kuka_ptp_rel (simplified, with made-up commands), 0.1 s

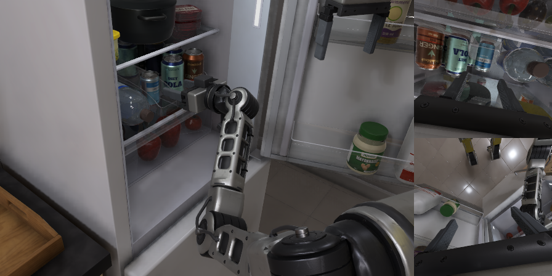R joints 154 12 -126 72 -28 100 -135, 396 -75 271, 0 0 -100, 0 100 0, 110. L joints 49 1 -27 84 -36 -72 46, 676 175 91, 89 41 -17, -42 91 0, 62. Torso joints 400. Camera -142 452 521, 76 -34 -56, -38 -92 5

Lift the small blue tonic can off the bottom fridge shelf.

R: PTP_REL {A1 0.06, A2 0.03, A3 0.01, A4 0.07, A5 0.01, A6 -0.01, A7 0.03}
L: PTP_REL {A1 1.70, A2 0.14, A3 0.67, A4 -4.24, A5 0.33, A6 2.78, A7 1.00}
